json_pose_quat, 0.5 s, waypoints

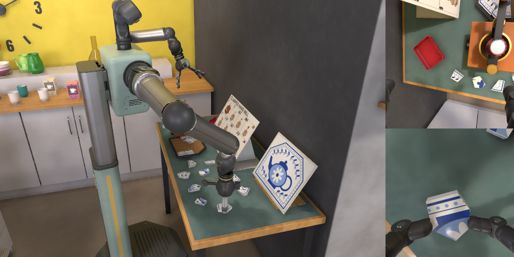R 299 -500 45, 1 2 -100, 51 86 2, 37, tips 0 -28 129, 23 104 128, 0 27 131, -23 97 134. L 493 356 325, 28 -21 -94, -93 16 -32, 126, tips 0 76 145, 23 -103 129, 0 -74 147, -23 -103 129. Base. Camera -192 -1390 903, 33 83 -44, 92 -38 -3
{"right": {"position": [0.299, -0.500, 0.045], "rotation": [0.004, 0.263, 0.965, 0.011], "gripper": 0.037, "thumb": [0.000, -0.028, 0.129], "index": [0.023, 0.104, 0.128], "middle": [0.000, 0.027, 0.131], "ring": [-0.023, 0.097, 0.134]}, "left": {"position": [0.493, 0.356, 0.325], "rotation": [0.043, -0.625, 0.760, -0.174], "gripper": 0.126, "thumb": [0.000, 0.076, 0.145], "index": [0.023, -0.103, 0.129], "middle": [0.000, -0.074, 0.147], "ring": [-0.023, -0.103, 0.129]}, "base": [0.000, 0.000, 0.000]}

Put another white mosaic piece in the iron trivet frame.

{"right": {"position": [0.308, -0.298, 0.072], "rotation": [0.007, 0.226, 0.974, 0.007], "gripper": 0.023, "thumb": [0.000, -0.017, 0.124], "middle": [0.000, 0.011, 0.124], "ring": [-0.023, 0.101, 0.130]}, "left": {"rotation": [0.042, -0.625, 0.759, -0.175]}}
